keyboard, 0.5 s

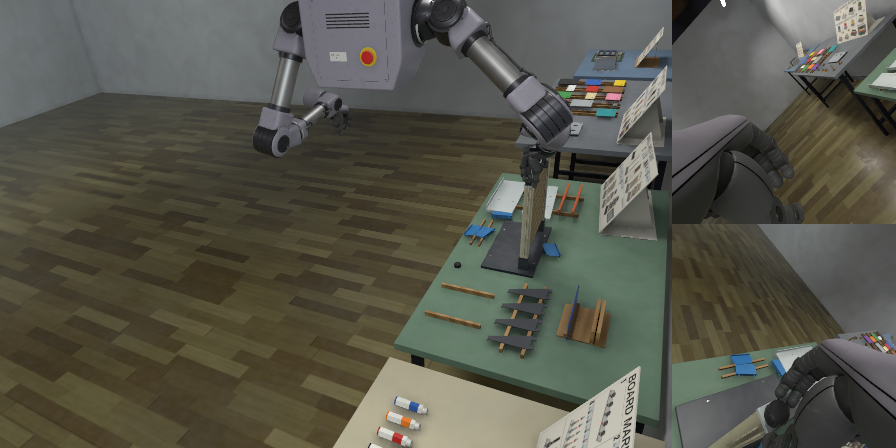R 546 756 1519, 1 100 -1, -10 1 100, 35, tips 15 22 124, 23 73 125, 5 71 125, -11 40 66, -27 37 59. L -43 661 1913, 4 96 27, -58 24 -78, 25, tips 15 -27 124, 22 -67 125, 5 -66 125, -11 -40 66, -27 -38 59. Base. Camera 1095, -5 49 87, 99 10 0

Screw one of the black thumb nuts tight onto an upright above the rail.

R> r1 q47 x14 thumb 0 7 0 index -1 -7 1 middle 0 -6 0
